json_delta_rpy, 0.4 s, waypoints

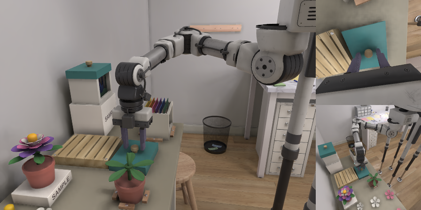R 631 142 53, 0 1 -100, -100 -4 0, 44. Base. Camera 370 741 433, 27 -89 -36, -96 -28 -3

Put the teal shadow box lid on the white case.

{"arm": {"position": {"x": 0.3, "y": -0.2, "z": -8.4}, "rotation": {"roll": -0.4, "pitch": -0.3, "yaw": -0.1}, "grip": 0.04}}
